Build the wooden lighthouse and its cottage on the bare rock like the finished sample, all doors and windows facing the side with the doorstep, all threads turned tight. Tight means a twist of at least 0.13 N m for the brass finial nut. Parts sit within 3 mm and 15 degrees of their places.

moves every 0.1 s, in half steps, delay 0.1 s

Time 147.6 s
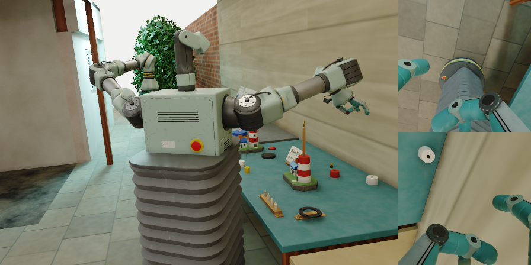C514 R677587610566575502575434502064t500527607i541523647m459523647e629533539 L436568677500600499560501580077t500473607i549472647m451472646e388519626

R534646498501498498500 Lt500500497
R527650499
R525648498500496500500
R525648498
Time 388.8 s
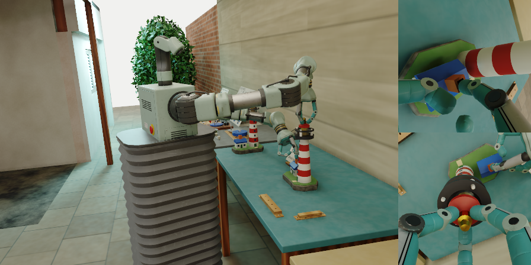C514 R616585611500600500576500564020t500482647i516509647m485510647e581544553 L613634636526566429522425438009t500500647i516490608m484491609e529580683

hold
hold
hold
R498500501500470500500
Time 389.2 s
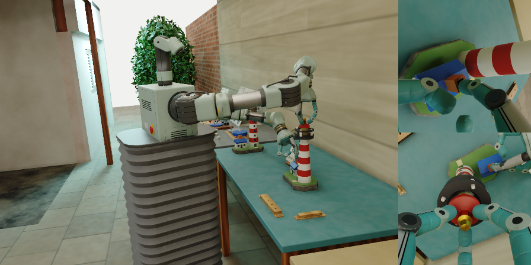C514 R616585611500600500576500565024t500480647i518510647m483511647e581544553 L613634636526566429522425438009t500500647i516490608m484491609e529580683

R498500501500424500500
R498498501500384500500
R498496501500364500500
R498498501500360500500
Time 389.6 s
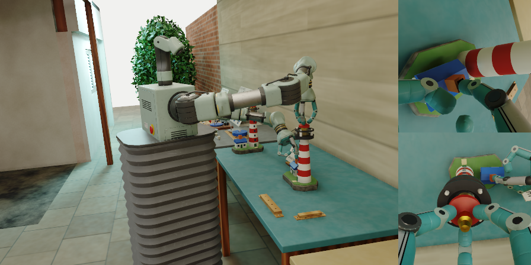C514 R616585611500600500529500596024t500480647i518510647m483511647e581541552 L613634636526566429522425438009t500500647i516490608m484491609e529580683

R498498501502358499500
R498498501502358499500
R500498500500358500500
R498498501500358500500
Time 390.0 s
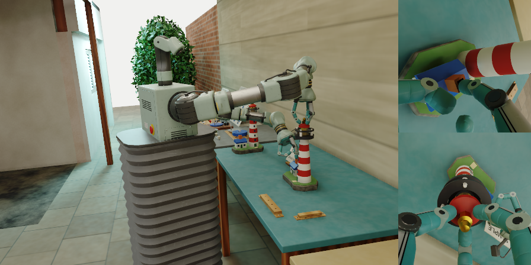C514 R616585611500600500438500579024t500480647i518510647m483511647e580537552 L613634636526566429522425438009t500500647i516490608m484491609e529580683

R498498501500358500500
R498498501502356499500
R498498501502356499500
R498498501501358497500
